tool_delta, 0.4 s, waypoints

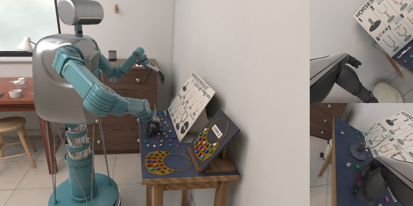R -5 581 1036, 0 100 0, 64 0 77, 6, tips 17 31 106, 18 62 108, 7 43 75. L 1 423 1495, 0 100 0, -100 0 -8, 96, tips 15 12 123, 21 -106 124, 4 -106 125. Base. Camera 581, 1 36 93, 100 -2 0

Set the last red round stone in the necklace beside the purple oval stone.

R499499501500500500494t500505500i501492500m500500500 L500500500
